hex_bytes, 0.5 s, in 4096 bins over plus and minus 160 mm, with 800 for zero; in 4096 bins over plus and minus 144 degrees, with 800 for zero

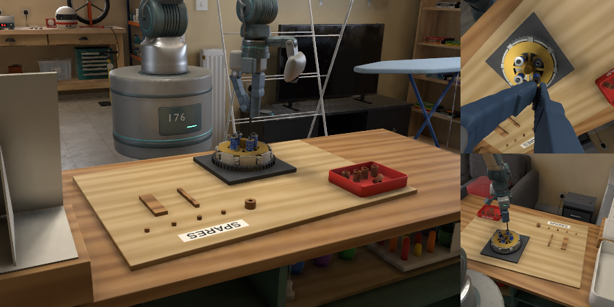R 59 265 1119, -2 100 -4, 89 -1 -46, 4. Base. Camera 431, 0 32 95, 100 -1 0

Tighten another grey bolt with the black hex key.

7DD7B18027E28044A8FFF800800800
